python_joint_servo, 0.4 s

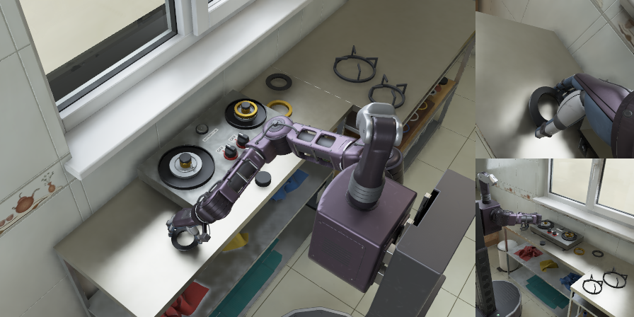R joints 75 9 -103 97 34 -68 83, 477 114 12, 1 0 -100, 94 34 1, 76, tips 13 -6 104, 18 83 106, 3 81 105, -10 77 102, -23 76 91. Torso joints 621. Base. Camera -135 659 1232, 41 -53 -74, -79 -61 0
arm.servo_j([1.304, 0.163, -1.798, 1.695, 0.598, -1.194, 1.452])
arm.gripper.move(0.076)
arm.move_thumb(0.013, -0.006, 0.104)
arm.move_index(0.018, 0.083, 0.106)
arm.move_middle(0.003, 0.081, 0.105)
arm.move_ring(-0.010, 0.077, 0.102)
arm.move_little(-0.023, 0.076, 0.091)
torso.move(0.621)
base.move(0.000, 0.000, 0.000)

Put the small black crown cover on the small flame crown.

arm.servo_j([1.384, 0.201, -1.744, 1.777, 0.687, -1.252, 1.427])
arm.gripper.move(0.061)
arm.move_thumb(0.013, 0.007, 0.106)
arm.move_index(0.017, 0.077, 0.107)
arm.move_middle(0.003, 0.074, 0.105)
arm.move_little(-0.023, 0.078, 0.090)
